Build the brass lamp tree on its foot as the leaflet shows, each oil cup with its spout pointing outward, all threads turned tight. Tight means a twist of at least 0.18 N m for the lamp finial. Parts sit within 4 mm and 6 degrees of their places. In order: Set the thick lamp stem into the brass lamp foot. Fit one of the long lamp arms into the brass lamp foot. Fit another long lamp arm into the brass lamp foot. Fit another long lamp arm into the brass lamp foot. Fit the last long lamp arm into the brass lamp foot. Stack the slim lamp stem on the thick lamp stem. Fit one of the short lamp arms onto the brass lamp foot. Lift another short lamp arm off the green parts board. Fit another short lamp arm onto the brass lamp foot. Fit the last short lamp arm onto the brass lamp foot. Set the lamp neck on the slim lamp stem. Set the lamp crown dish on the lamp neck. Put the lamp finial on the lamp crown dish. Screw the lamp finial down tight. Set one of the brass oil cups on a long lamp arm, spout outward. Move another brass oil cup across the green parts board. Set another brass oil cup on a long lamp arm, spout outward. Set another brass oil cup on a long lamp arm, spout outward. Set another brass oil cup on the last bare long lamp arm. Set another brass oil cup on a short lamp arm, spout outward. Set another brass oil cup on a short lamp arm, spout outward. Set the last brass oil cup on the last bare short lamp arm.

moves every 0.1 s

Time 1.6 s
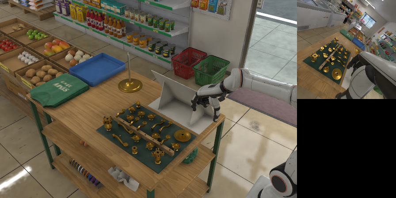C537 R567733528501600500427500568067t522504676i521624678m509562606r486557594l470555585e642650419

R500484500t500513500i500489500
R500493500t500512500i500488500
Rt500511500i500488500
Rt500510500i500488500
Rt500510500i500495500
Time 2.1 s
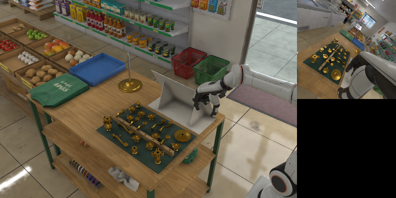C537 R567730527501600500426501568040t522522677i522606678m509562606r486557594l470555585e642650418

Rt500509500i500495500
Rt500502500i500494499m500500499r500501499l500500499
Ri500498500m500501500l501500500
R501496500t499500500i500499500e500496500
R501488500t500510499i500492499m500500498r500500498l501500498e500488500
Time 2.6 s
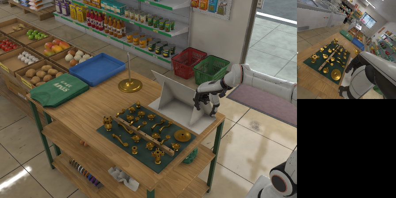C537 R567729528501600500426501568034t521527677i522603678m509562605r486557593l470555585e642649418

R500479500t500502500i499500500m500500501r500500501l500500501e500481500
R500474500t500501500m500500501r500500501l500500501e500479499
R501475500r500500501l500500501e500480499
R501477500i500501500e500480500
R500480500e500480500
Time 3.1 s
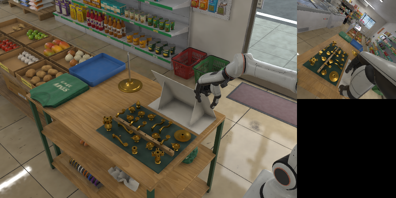C537 R567716528501600500426501568031t521530676i521603678m509562606r486557594l470556585e642639418

R500481499e500480500
R501483499e500480500
R501489500e499483501
hold
hold
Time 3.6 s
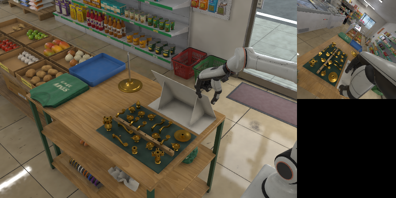C537 R567711528501600500426501568031t521530676i522603678m509562606r486557594l470556585e642630419

hold
hold
hold
B500499500
B501495501
B501489503
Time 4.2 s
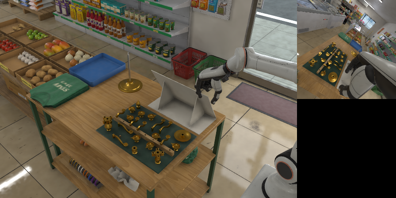C537 R567710528501600500426501568031t521530676i522603678m509562606r486557594l470556585e643630419

B502484504
B503478505
B504473507
R501500501 B504468508
B505463509
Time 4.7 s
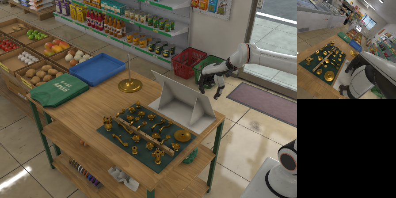C537 R573710538501600500425501566031t521530676i522603678m509562606r486557594l470556585e650630430

B506459510
B507453512
B507450512
B507446513
B508442514
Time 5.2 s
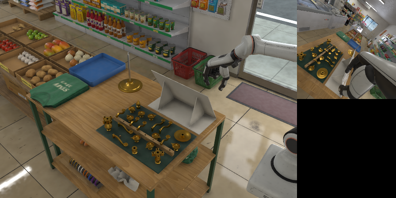C537 R582710557501600500422501562031t521530676i522603678m509562606r486557594l470556585e664630451

B509439515
B509436516
B509433517
B510430517
B510431517
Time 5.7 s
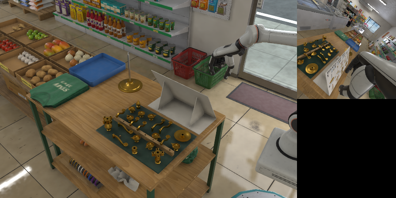C537 R594710583501600500418501557031t521530676i522603678m509562606r486557594l470556585e682630482

B510427518
B510427518
B511427518
B511428518
B511426518
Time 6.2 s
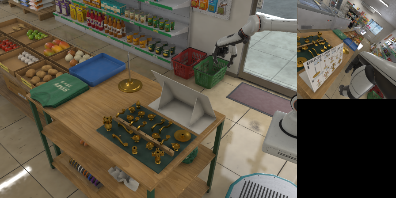C537 R605710613501600500414501551031t521530676i522603678m509562606r486557594l470556585e699630518

B510428518
B510430517
B510432517
B510432517
B509435516
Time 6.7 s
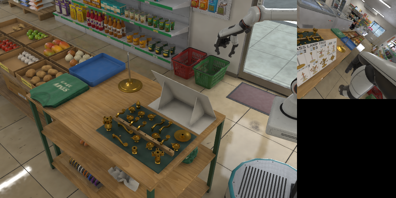C537 R613710642501600500411501546031t521530676i522603678m509562606r486557594l470556585e714630554

B508438515
B508441515
B508445513
B507449512
B506454512
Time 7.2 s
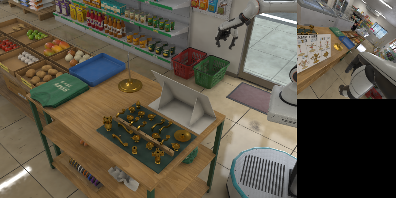C537 R619711666501600500409501541031t521530676i522603678m509562606r486557594l470556585e724630584

B506458511
B505462509
B504468508
B504472507
B503477505
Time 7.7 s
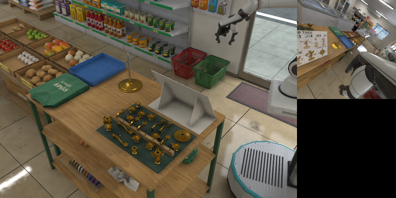C537 R621710680501600500408501538031t521530676i522603678m509562606r486557594l470556585e729630603

B502482504
B502489503
B501494502
hold
hold
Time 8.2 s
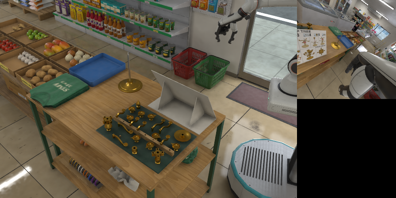C537 R622710684501600500407501537031t521530676i522603678m509562606r486557594l470556585e731630608

hold
hold
hold
B501499502
B504495506
B508489513
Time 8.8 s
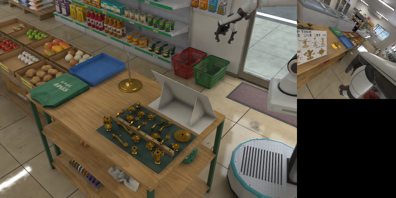C537 R620710683501600500407501536031t521530676i522603678m509562606r486557594l470556585e731630609

B512484520
B515479527
B519474533
B523469539
B527464545
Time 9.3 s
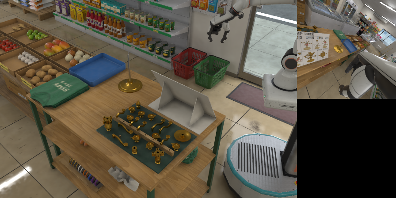C537 R608710686501600500403501525031t521530676i522603678m509562606r486557594l470556585e727630624

B531460550
B534456556
B536454560
B539451564
B542448567
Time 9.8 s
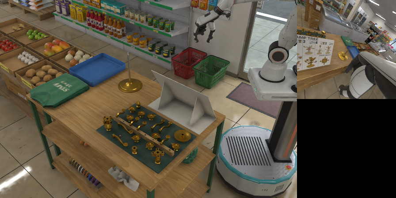C537 R583710685501600500400501502031t521530676i522603678m509562606r486557594l470556585e714630650

B543446570
B544446571
B545444574
B546444574
B545444574
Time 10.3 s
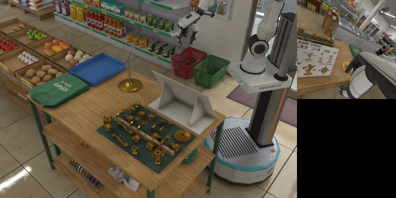C537 R555710677501600501403501475031t521530676i522603678m509562606r486557594l470556585e690630679

B545444574
B544445571
B543446570
B541448567
B538452563
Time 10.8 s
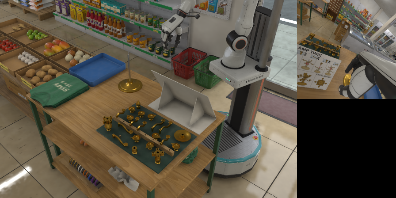C537 R530710662501600501413501450031t521530676i522603678m509562606r486557594l470556585e660630699

B536454560
B533458554
B530461549
B526466544
B523470539
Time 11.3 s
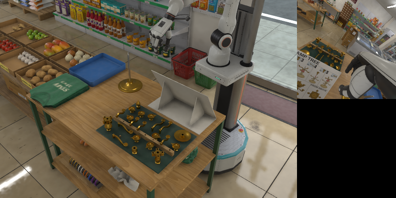C537 R515711648501600501424501435031t521530676i522603678m509562606r486557594l470556585e635630709

B519475532
B515480525
B511485518
B507491512
hold
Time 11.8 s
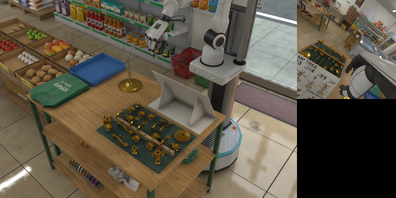C537 R510711641501600501429501429031t521530676i522603678m509562606r486557594l470556585e623630712

hold
hold
hold
hold
R492505494t500499500i500501500
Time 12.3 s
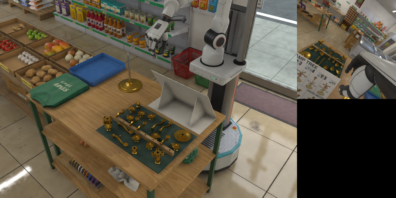C537 R510711641500600501429501429031t521530676i522603678m509562606r486557594l470555585e623630712

R483510487500501500500t501500500i499500500
R472517478499503499500t501500500i499500500
R464521473497506498500t500501500
R460523470496509498500
R459524469495512498500
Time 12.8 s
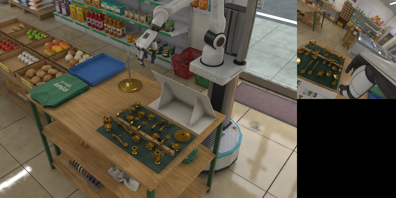C537 R493721627505600497422502437030t521531676i521603678m509562606r486557594l470555585e604630702

R458525468494514498500
R458525469493514499500t500499500
R458525468492514500500
R458525468492515500500
R458525468493515500500
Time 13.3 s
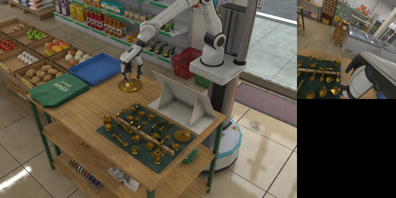C537 R469736609508599485408501460031t521530676i521603678m509562606r486557594l470555585e580637688

R459524469493514500500
R458525468492515501500
R458524468492515501500
R461523469493514502500
R464523472494513502500
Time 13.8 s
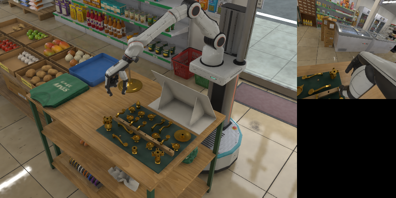C537 R447749591504596472401499484031t521530676i521603678m509562606r486557594l470555585e561653674

R469523474494511502500
R475522479496508502500
R482523482497505503500
R488524485498503503500
R493522488498502502500
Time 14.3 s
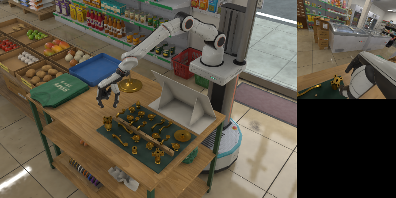C537 R436763580500594467400498495031t521530676i521603678m509562606r486557594l470555585e550669664

R497517492
R499509497
R500502500
hold
hold
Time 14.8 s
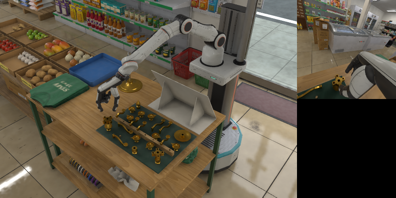C537 R435767578498594466400497495031t521530676i521603678m509562606r486557594l470555585e549673662

hold
hold
hold
R501498501
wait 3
R501508497t500501500i500499500
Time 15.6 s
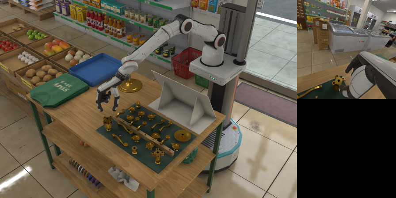C537 R435767578498594466400497495031t521530676i521603678m509562606r486557594l470555585e549672662

R501518493t500506499i501494499m500500499r500500499l500500499
R501525490501500500500t500502500i500497500m500499500r499500500l501500500
R500524491t500503500i500496500m500500499r500500499
R500519493500500500500t501509498i501490498m500500497r500501497l501500497
R501513496t500503500i500497500m500501501r500500501l500500501
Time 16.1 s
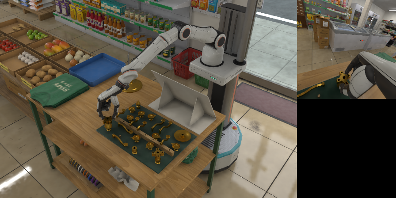C537 R435779573499594467400497495019t522538675i522595677m509562603r486557592l470556583e546681658

R501505498t500502501i500501501r500500501l500500501
Rt499499501i499504501
R501500500t500502501
Rt500504500
Rt500504500
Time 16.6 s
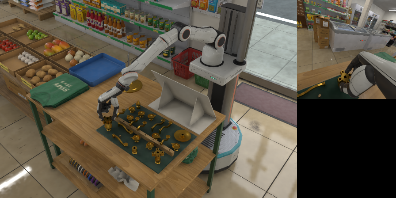C537 R435780573499594467400497495020t522539677i522599678m509562606r486557594l470555585e546682658

Rt500505500
Rt500504500
Rt500504500
Rt500504500
Rt499500500
Rt500504499i501495499m500500499r500500499l500500499
Rt500510497i501488498m500499495r500500496l501500496
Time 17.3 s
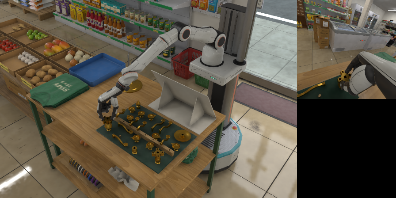C537 R435780573499594467400497495014t522545677i522597678m509562605r486557593l470556584e546682658

Rt501518494i502482495
Rt501514496i501487497m500500497l501500498
Rt501504499i501497499m500500502r500500502l500500502
Rt500498500i500502500m500500503r500500503
Rt500497500i500503500m500500503
R500498501t500497500i500503500m500501502l500500501
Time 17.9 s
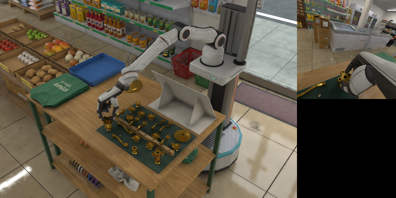C537 R435780573499594467400497495015t521543676i522598677m509562604r486557593l470556583e546682658

Rt500497500i500503500
Rt500493500i500506500
Rt500489500i499506500r500500501
Rt500490500i499503500
Ri499500500l501500501
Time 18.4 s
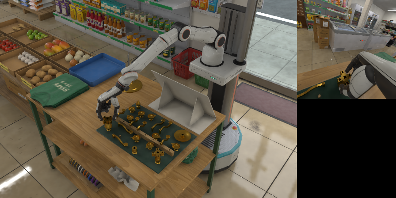C537 R435780573499594467400497495030t521532676i521605678m509562605r486557594l469555584e546682658

R501498501i500498500
R501491504
R501483507
R501476509
R502475509
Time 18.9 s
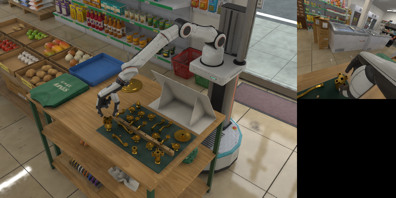C537 R435773576498594466400497495031t521530676i522603678m509562605r486557594l470555585e547678660

R501478507
R501484506
R501492504
hold
hold
hold
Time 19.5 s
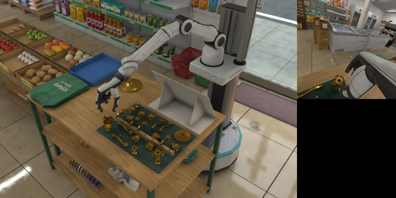C537 R435767578499594467400497495031t521530676i522603678m509562605r486557594l470555585e549673662

R500494503t500498500i500502500
R500490504t500499500i500499500
R500496501t500503500i500498500r500500499l500500499
R500506498t500501500i500499500r499500500l501500500
R500507498t500503500i500498500l500500499
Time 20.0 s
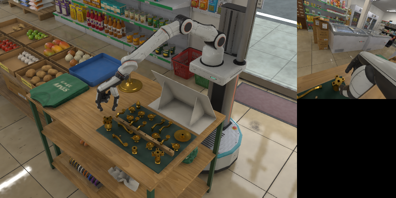C537 R435767578499594467400497495029t521532676i522603678m509562605r486557593l470555584e549673662

R501502500t500499500i500500501l500500501
R501498501499500501500
Rt500498500
Rr501500500
R501500500t500502500i499497499
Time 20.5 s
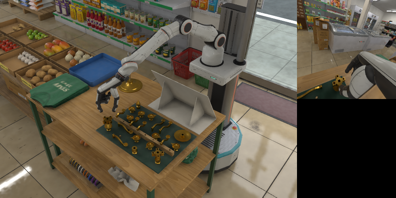C537 R435767578498594466400497495031t521530676i522603679m509562605r486557594l470555585e549673662

R501508497t500503500i500495499r500500499l501500499
R501517494t501509499i501489498m500499497r500501497l501501497
R501523492t500500501i500499500m500499500r499500500l501500500
R500522492500500500500t500506499i500494499m500500499r500500499l500500499
R501518494t499497501i499505501m499500502r500500502l500499502
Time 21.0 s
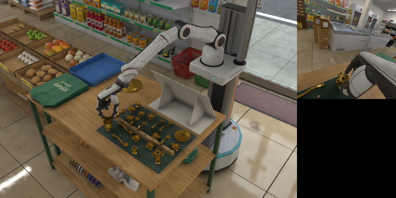C537 R435778574499594467400497495021t522536676i522595677m509562604r486557593l470556584e547680659

R501512496t500502500i500500501l500500501
R501505498t500503501i500503501
Rt500505500
Rt500505500i499501500
Rt500505500
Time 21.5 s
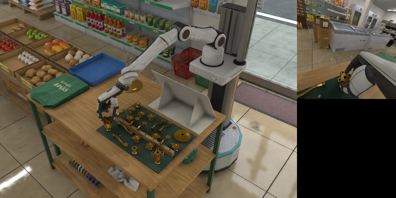C537 R435780573499594466400497495018t522541677i522599678m508561605r486557594l470556585e546682658

Rt500505500
Rt500504500
Rt500500499i500498499
Rt500505498i500493498m500500499r500500498l500500498
Rt501512496i502486497m501500496r500500496l501500496
R500499501t501519495i502481496m501500495r500500496
Rm500500495r500500496l501501496
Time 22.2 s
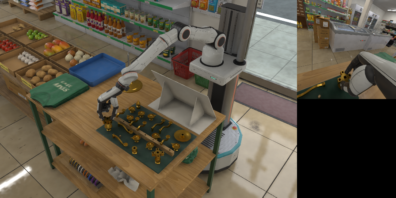C537 R435780573499594466400497495012t522544676i522594677m509561601r486557590l470556581e546682658

Rm500500495r500500496l501501496
R501498501m500500496r500500496
R501493501t502518494m500500496r500501496l501501497
R501486501m500500496r500501496l500501497
R500479500
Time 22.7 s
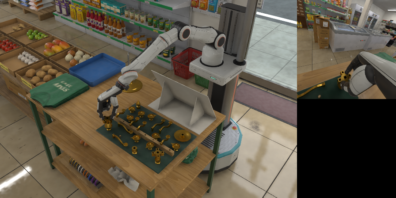C537 R435778573499594466400497495012t521545676i522595678m509562594r486558584l470558576e546681658

R500473501m500500496r499501496l500501497
R501468505
R501467510t502517495m500501497r499501497l500501498
R500467516m500502498r500502498l500501498
R501474521
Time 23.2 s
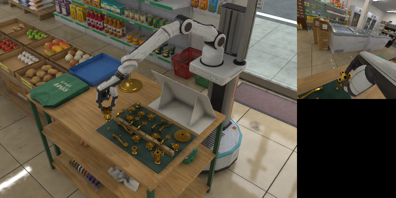C537 R435763578498594466400497495012t521545676i521595678m509563590r486559580l469559572e549673662

R501481526
R500486531i503483495r499502499
R500489539
R500492547
R500494556
